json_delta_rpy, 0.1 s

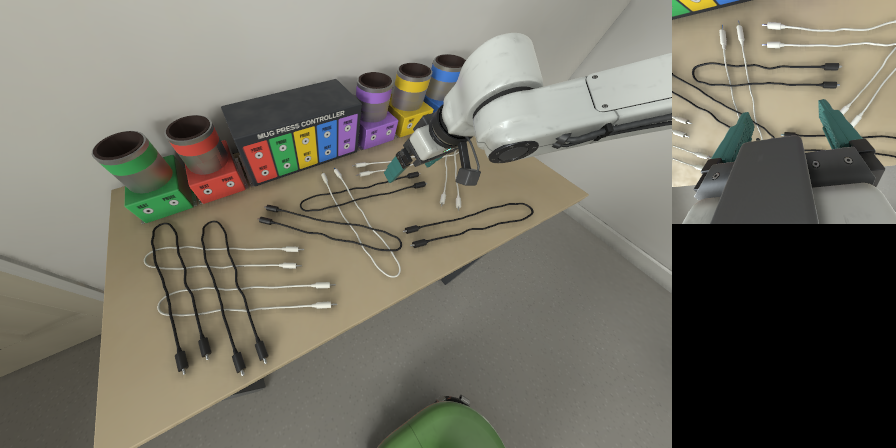R 761 -158 150, 37 0 -93, -1 -100 0, 94. Base. Head -28 57. Camera 505 162 494, 49 -26 -84, -47 -88 0

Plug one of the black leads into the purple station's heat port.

{"base": {"forward": 15.5, "left": 8.2, "turn_left": -0.4}}
